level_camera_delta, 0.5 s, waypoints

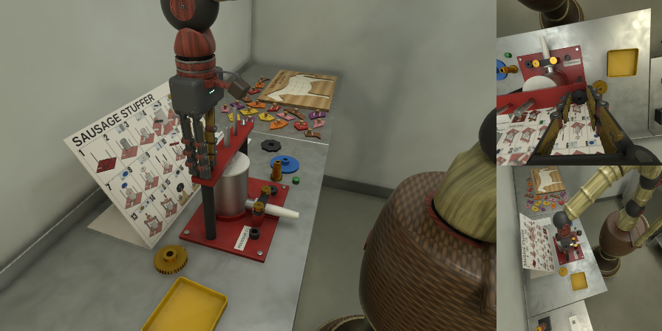R -78 331 474, 1 100 0, -43 1 -90, 31. Camera 560, 1 58 81, 100 -2 0

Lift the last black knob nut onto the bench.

R501500500497372500491
